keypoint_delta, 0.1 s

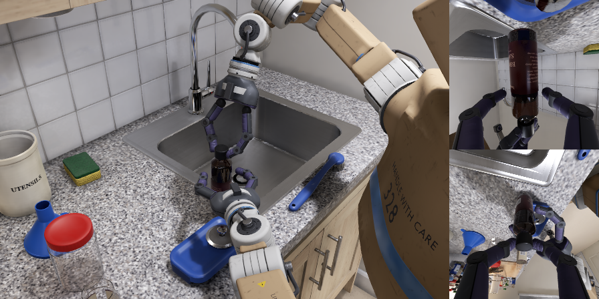R -2 474 692, -25 88 -40, 85 0 -53, 21, tips 0 -19 145, 0 19 146. L -1 537 686, -22 17 96, -97 0 -22, 59, tips 0 38 146, 0 -38 147. Camera 832, 0 57 82, 100 -1 0

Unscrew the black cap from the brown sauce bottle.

R500501500512499493487499508t500516493i500476489 L499499499509501502492501498t500495500i500505500
